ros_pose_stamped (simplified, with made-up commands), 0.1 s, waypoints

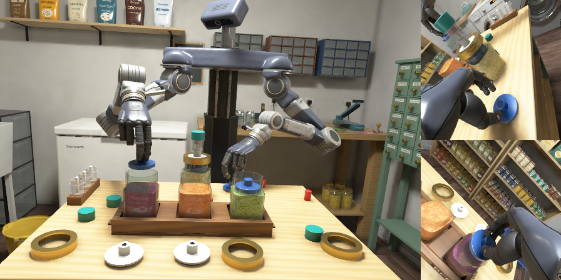R 580 -256 1005, 13 4 -99, 96 26 14, 14, tips 15 31 124, 24 60 125, 6 60 125, -10 42 56, -22 42 51. L 322 14 879, 7 -13 -99, -49 86 -15, 40, tips 15 -19 125, 23 -74 125, 6 -75 125, -10 -40 66, -21 -39 59. Base. Camera 1277 -132 1187, -98 6 -19, 5 100 5
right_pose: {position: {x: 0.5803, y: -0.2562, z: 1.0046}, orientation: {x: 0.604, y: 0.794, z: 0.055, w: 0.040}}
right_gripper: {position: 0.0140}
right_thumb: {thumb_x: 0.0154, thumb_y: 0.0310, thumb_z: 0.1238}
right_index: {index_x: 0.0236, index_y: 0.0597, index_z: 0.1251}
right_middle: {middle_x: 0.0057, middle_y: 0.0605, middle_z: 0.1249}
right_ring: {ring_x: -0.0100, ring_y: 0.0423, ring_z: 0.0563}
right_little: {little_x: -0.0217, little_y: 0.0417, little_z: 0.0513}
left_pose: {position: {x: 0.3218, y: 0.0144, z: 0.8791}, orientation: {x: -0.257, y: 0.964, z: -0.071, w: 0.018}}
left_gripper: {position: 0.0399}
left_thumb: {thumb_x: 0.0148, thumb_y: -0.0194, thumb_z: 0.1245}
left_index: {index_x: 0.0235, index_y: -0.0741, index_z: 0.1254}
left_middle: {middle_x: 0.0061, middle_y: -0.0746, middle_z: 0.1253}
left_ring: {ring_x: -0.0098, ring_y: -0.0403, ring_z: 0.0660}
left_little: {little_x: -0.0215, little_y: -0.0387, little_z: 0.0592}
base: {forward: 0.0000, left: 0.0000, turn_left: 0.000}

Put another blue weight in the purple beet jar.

right_pose: {position: {x: 0.5803, y: -0.2562, z: 1.0006}, orientation: {x: 0.605, y: 0.793, z: 0.055, w: 0.041}}
right_gripper: {position: 0.0006}
right_thumb: {thumb_x: 0.0170, thumb_y: 0.0474, thumb_z: 0.1185}
right_index: {index_x: 0.0227, index_y: 0.0521, index_z: 0.1222}
right_middle: {middle_x: 0.0055, middle_y: 0.0528, middle_z: 0.1218}
right_ring: {ring_x: -0.0104, ring_y: 0.0418, ring_z: 0.0567}
right_little: {little_x: -0.0211, little_y: 0.0408, little_z: 0.0520}
left_pose: {position: {x: 0.3218, y: 0.0139, z: 0.8795}, orientation: {x: -0.257, y: 0.964, z: -0.072, w: 0.018}}
left_gripper: {position: 0.0396}
left_thumb: {thumb_x: 0.0149, thumb_y: -0.0193, thumb_z: 0.1246}
left_middle: {middle_x: 0.0060, middle_y: -0.0739, middle_z: 0.1252}
left_ring: {ring_x: -0.0099, ring_y: -0.0405, ring_z: 0.0655}
left_little: {little_x: -0.0207, little_y: -0.0382, little_z: 0.0575}
base: {forward: 0.0004, left: -0.0004, turn_left: 0.000}
